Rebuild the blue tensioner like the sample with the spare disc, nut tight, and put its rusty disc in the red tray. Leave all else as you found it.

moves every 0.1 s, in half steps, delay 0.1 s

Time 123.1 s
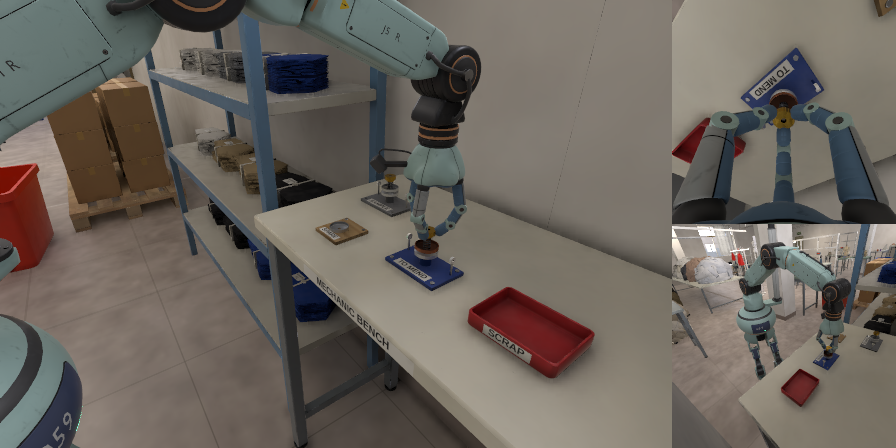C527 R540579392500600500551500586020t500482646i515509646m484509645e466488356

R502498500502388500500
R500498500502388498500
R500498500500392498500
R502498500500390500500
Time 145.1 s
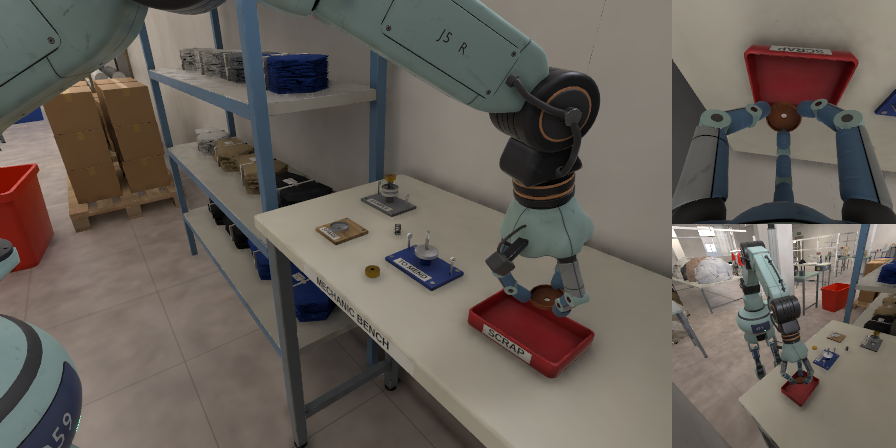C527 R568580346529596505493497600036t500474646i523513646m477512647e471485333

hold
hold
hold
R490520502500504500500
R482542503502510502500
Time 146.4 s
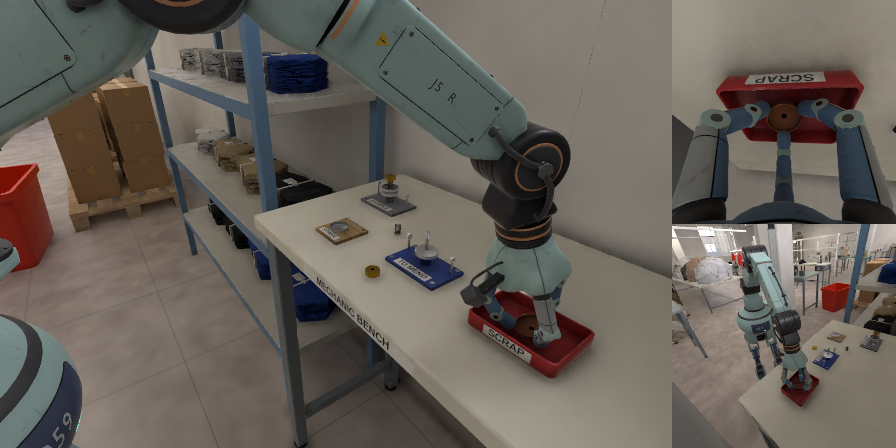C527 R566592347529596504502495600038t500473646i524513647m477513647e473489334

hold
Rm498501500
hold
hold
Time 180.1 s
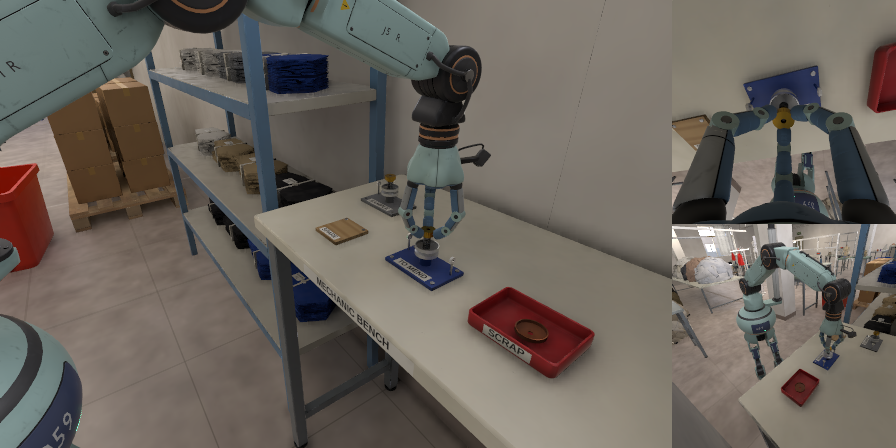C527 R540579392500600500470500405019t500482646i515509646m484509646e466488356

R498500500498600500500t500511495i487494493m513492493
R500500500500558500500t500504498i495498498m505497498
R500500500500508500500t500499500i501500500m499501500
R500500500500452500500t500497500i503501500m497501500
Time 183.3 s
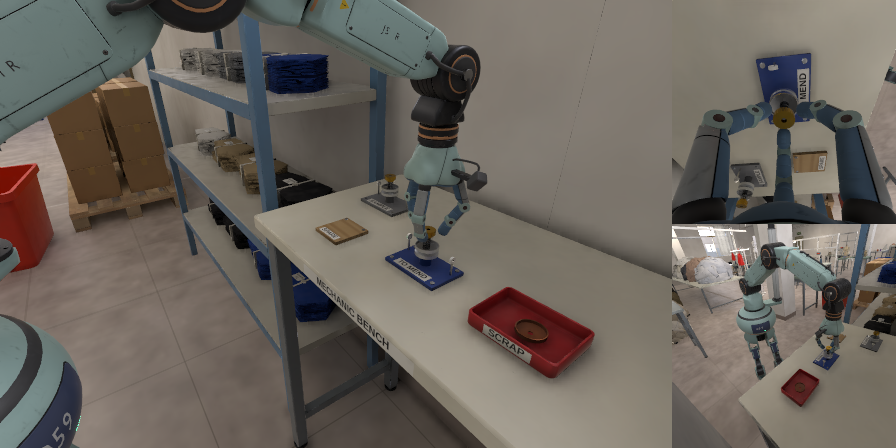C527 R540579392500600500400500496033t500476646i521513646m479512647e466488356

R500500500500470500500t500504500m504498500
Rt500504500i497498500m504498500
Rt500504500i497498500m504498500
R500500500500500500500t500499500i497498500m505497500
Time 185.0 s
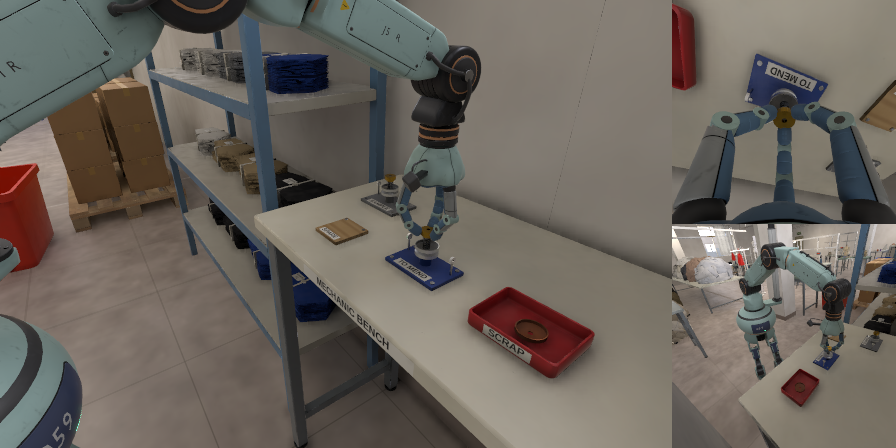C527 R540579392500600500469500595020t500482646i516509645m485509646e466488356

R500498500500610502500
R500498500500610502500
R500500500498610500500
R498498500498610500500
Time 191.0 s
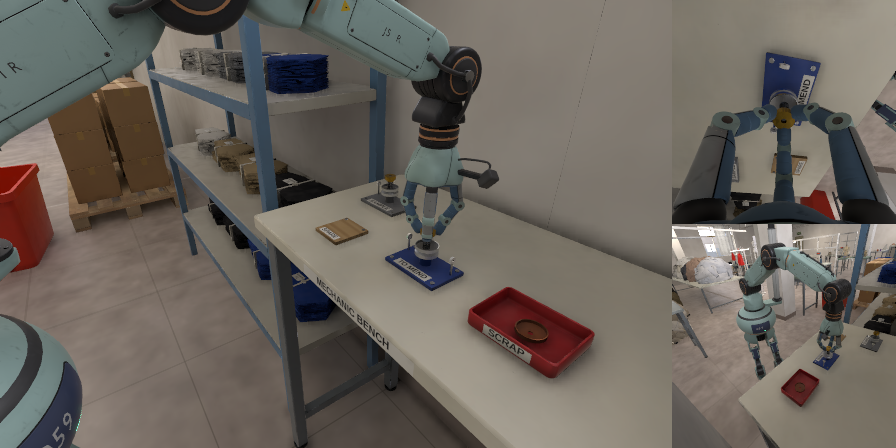C527 R540579392500600500401500484020t500482646i515509646m485509646e466489356

R500498500498608500500
R500498500498610500500
R500498500500610500500
R500498500500610500500
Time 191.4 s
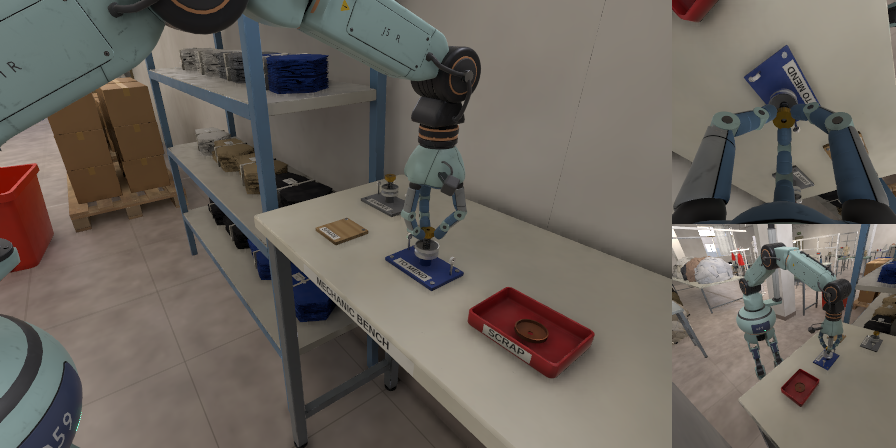C527 R540579392500600500419500559019t500482646i516508646m485509646e466489356

R500498500498612500500
R500498500498610502500
R500498500500610500500i480491489m517488490
R500498498500612500500
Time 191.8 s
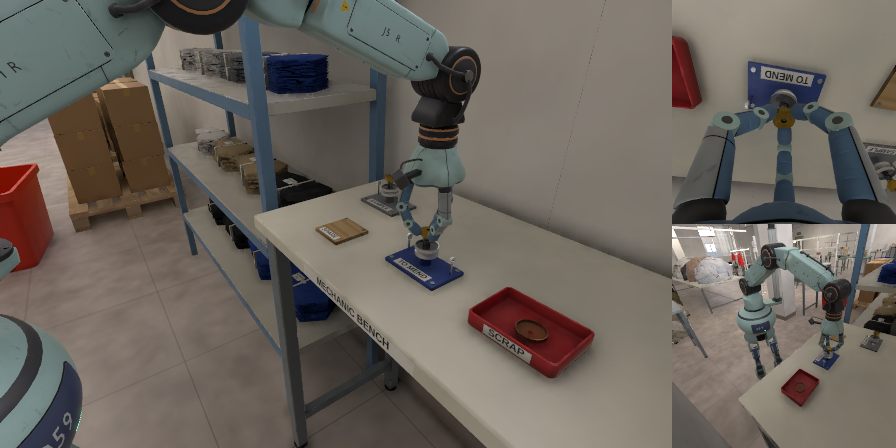C527 R540579392500600500490500599019t500482646i516508646m485509646e466489356

R500498500500610500500
R500500500498612502500
R500498500498612502500
R500498500500608500500
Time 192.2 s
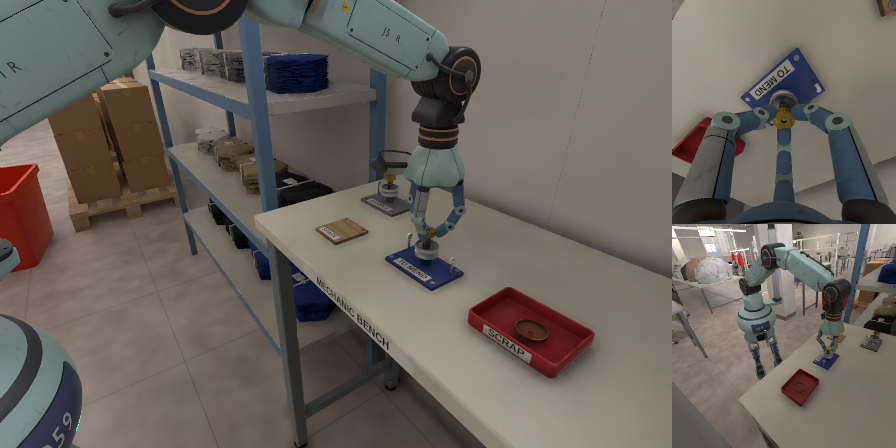C527 R540579392500600500567500574019t500482646i515509646m485509646e466489356

R500498500500608500500
R500498500500612500500
R500500500498612500500
R500498500498610500500
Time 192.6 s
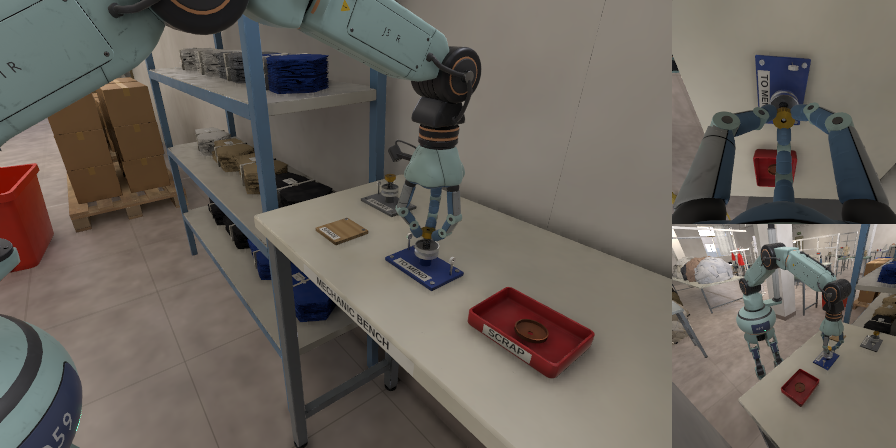C527 R540579392500600500600500500020t500482646i515509646m485509646e466489356

R500498500500610500500
R500498500500610500500
R500498500500612500500
R500500500500610500500
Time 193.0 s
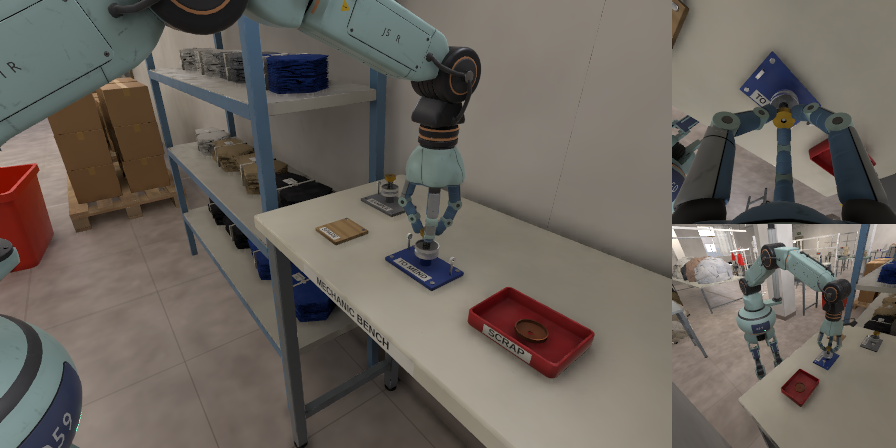C527 R540579392500600500567500426020t500482646i515509646m485509646e466489356

R500498500500610500500
R500498500498612500500
R500500500498610502500
R500498500500610500500
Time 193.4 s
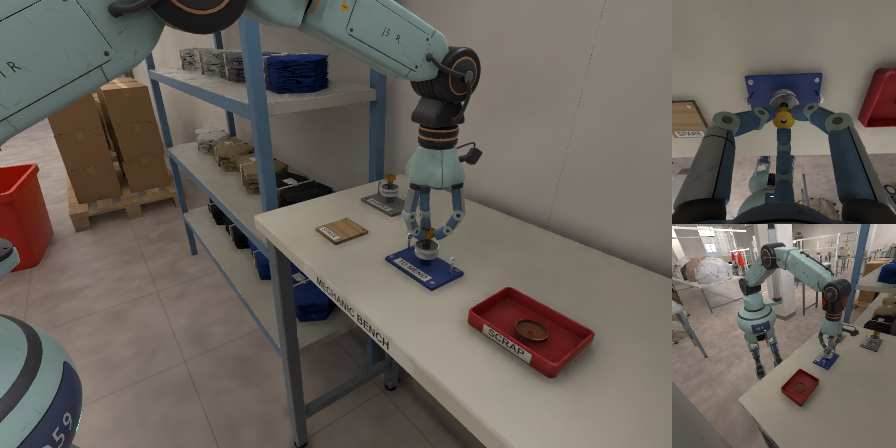C527 R540579392500600500490500400020t500482646i515509646m485509646e466489356

R500498500500610500500
R500498500500602500500t500511495i486492492m514491492
R500498500500560500500t500504499i495497498m505497498
R500498500500508500500t500499500i501500500m499500500
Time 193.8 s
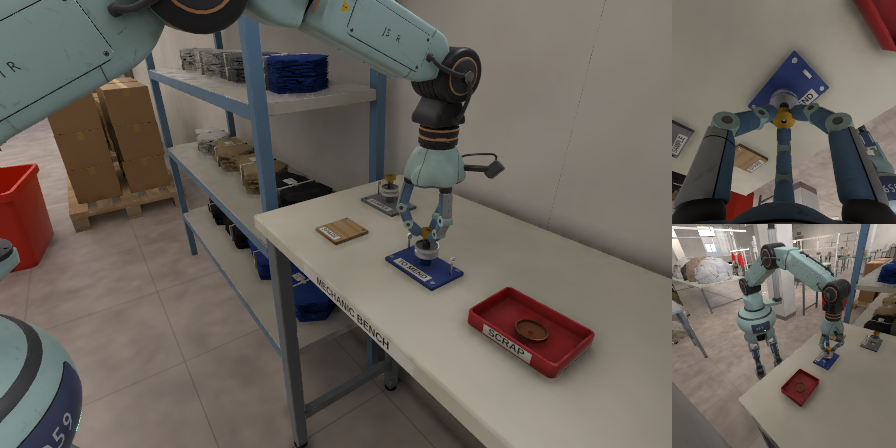C527 R540579392500600500425500434020t500482646i515509646m484509647e466489356

R500500500500452500500t500497500i502502500m497501500
R500500500500410500500t500495499i504503499m496502499
R500500500500394500500t500494499i505503499m495503499
R500500500500390500500t500496500i504502500m496503500
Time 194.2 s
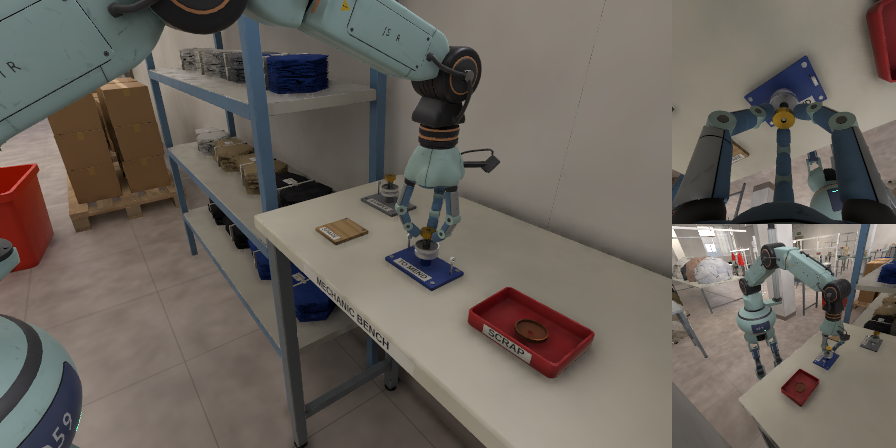C527 R540579392500600500459500409028t500477646i518512646m481511646e466489356

R500500500502390500500m498502500
R500500500502390500500
R500500500502390498500
R500500500500390498500t500501500
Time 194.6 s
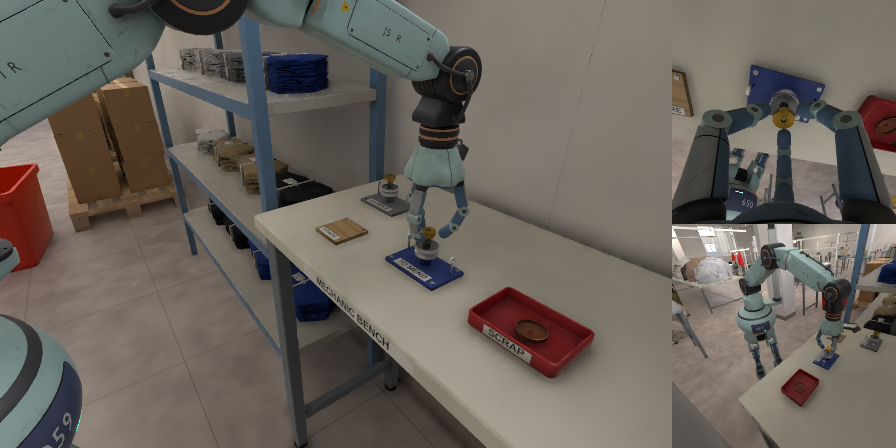C527 R540579392500600500539500408035t500474646i521513646m478513646e466489356

R500500500500390500500
R500500500500390500500
R500500500502392500500
R500500500502390500500
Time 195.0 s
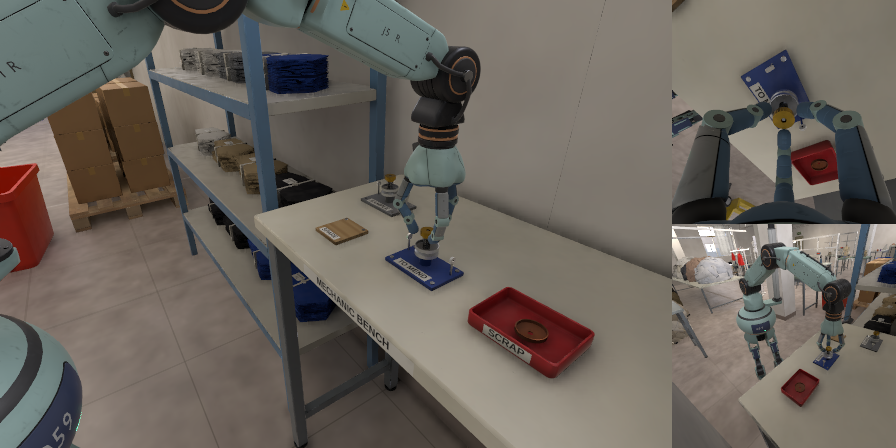C527 R540579392500600500595500467034t500475646i521513646m478513646e466489356

R500500500500392500500
R500500500500392500500
R500500500500390500500
R500500500500390500500
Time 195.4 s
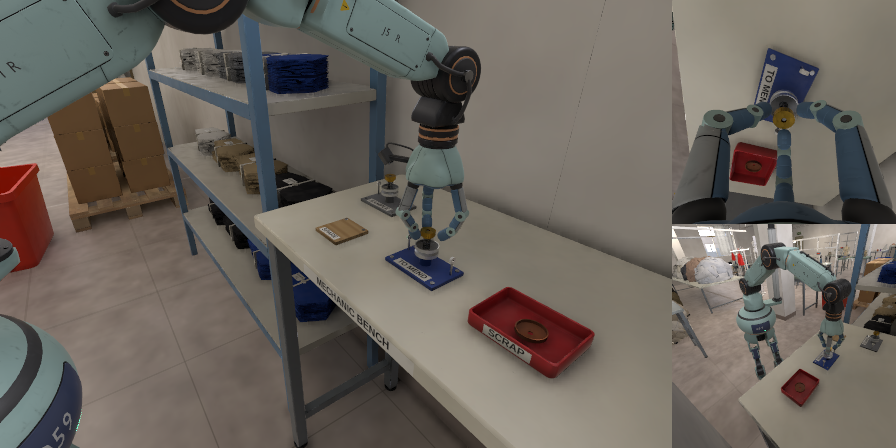C527 R540579392500600500588500547034t500475646i521513646m478513646e466489356

R500500500502390500500
R500500500502390500500
R500500500500390500500
R500500500500392498500
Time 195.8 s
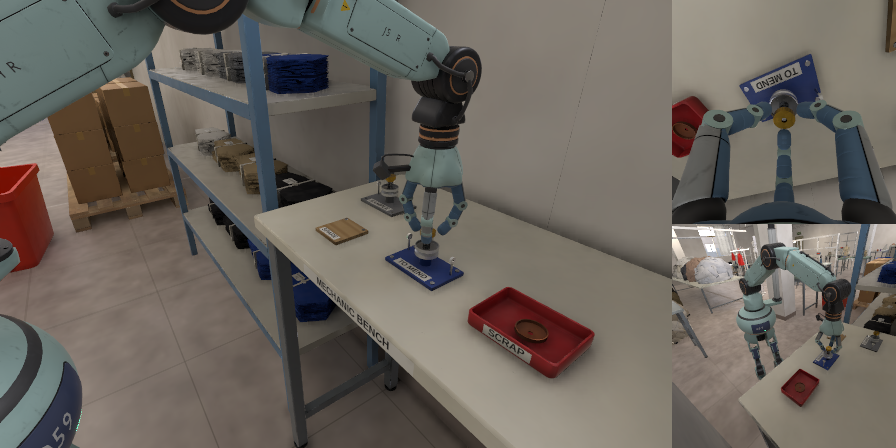C527 R540579392500600500524500597034t500475646i521513646m478513646e466489356

R500500500502392500500
R500500500502392500500
R500500500500392500500
R500500500500390498500
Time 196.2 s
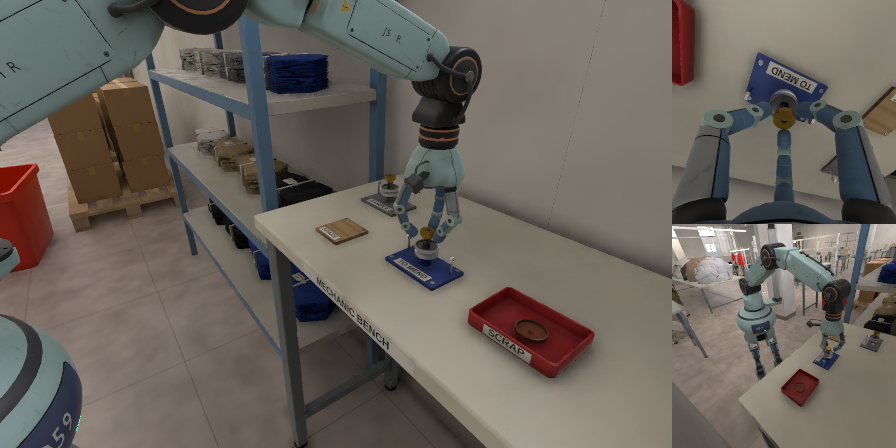C527 R540579392500600500445500584034t500475646i521513646m478513646e466489356

R500500500502392498500
R500500500502390500500
R500500500500390500500
R500500500500398500500t500505500i496497500m503498500
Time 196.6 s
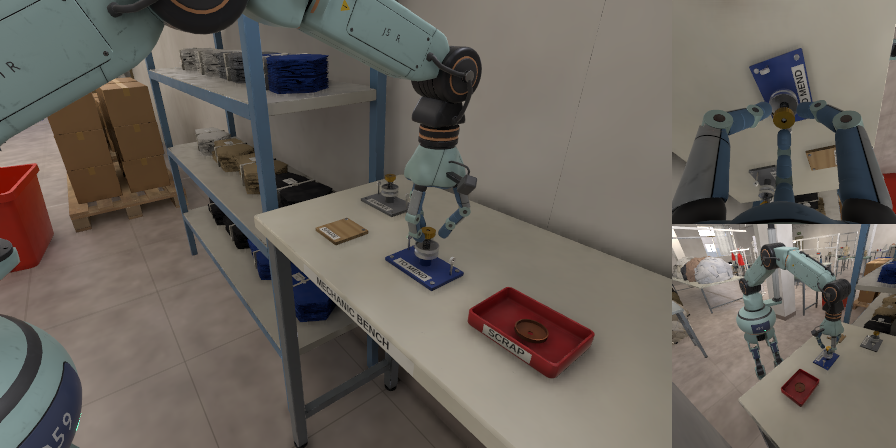C527 R540579392500600500401500516034t500475646i521513646m478513646e466489356

R500500500500432500500
R500500500500470500500t500505500i496497500m503498500
Rt500505500i496497500m503498500
Rt500500501i496498500m503498500
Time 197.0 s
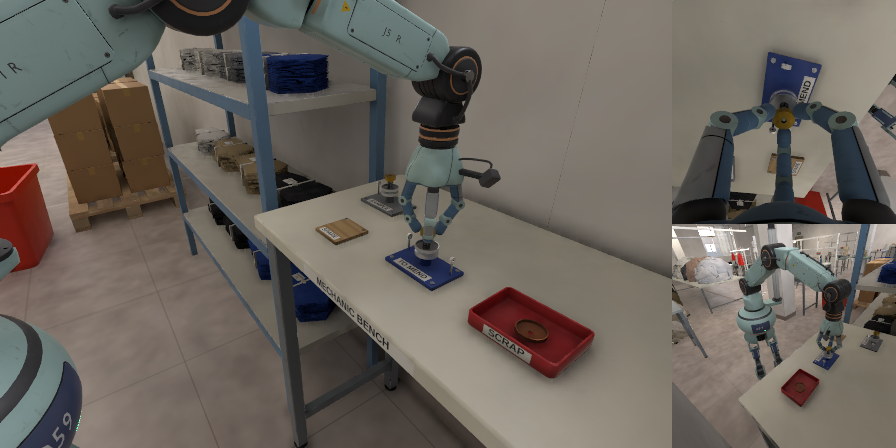C527 R540579392500600500403500474025t500480647i518510647m481511646e466489356

Rt500499500i499500500m503498501
Rt500503499i498499499m501500500
Rt500509496i491495495m507496496
R500500500500504500500t500513494i486491492m513493492
R500500500500514500500
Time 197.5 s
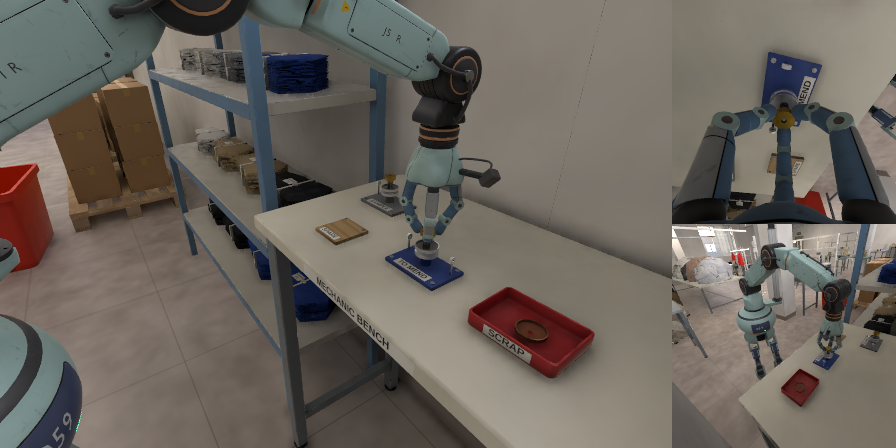C527 R540579392500600500403500475021t500482647i516509646m483510646e466489356

R498500500500552500500m512493494
R500500500500590500500m511493494
R500498500500606500500t500512495i485493493m511492494
R500498500498610500500t500513494i483492491m513490493
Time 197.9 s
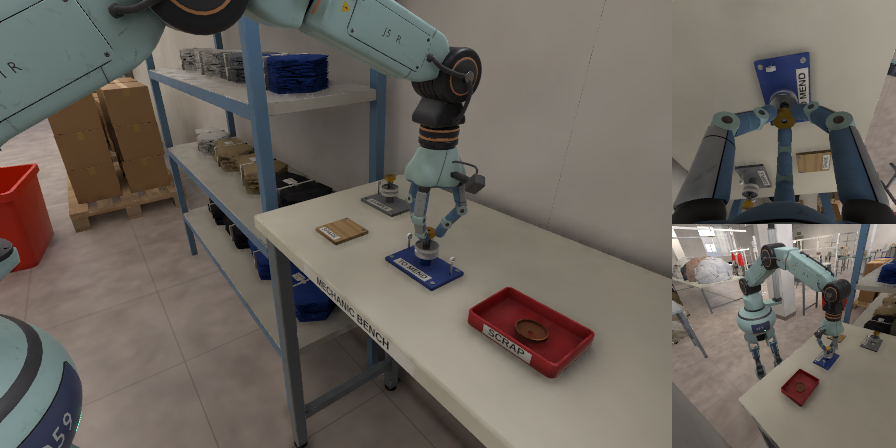C527 R540579392500600500402500521020t500482646i516508646m485510645e466489356

R500500500498612500500t500515493i481491490m514489491
R500500500500610500500i481490489m516489491
R500498500500610500500m515489491
R500498500500612500500
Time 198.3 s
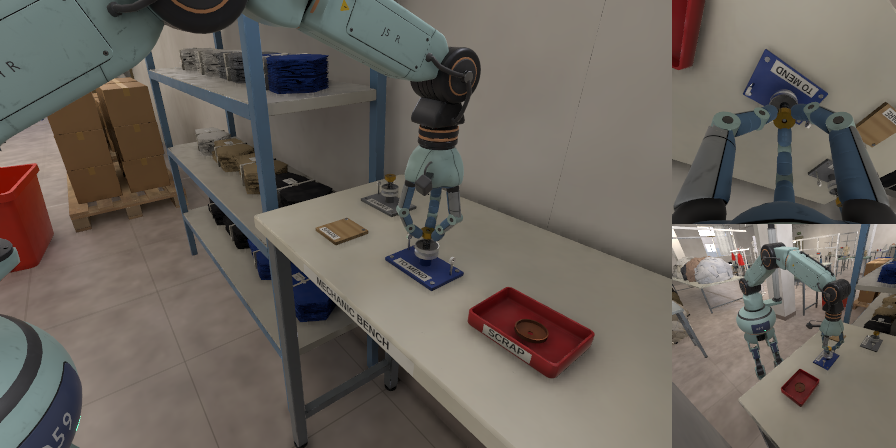C527 R540579392500600500460500591020t500483646i516509646m485510645e466488356

R500500500500610502500
R500500500500610502500
R500498500498610500500
R500498500498610500500
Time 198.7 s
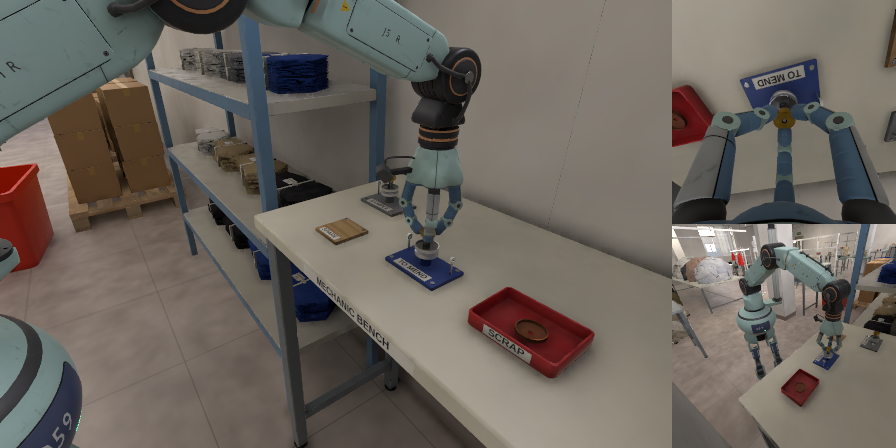C527 R540580392500600500531500595020t500483646i516509646m485510645e466489356

R500500500500610500500
R500500500500610500500
R500498500500612500500
R502500500500612502500
